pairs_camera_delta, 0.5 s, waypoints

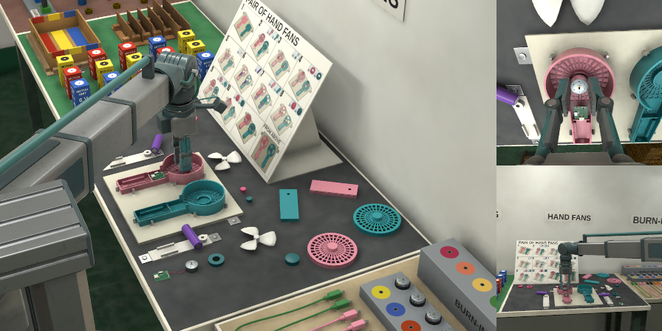R -145 -11 1828, 1 82 58, 42 52 -74, 23. Camera 1084, -1 -82 -58

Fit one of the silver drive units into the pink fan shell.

position x=+0 y=+8 z=+5 grip=-8
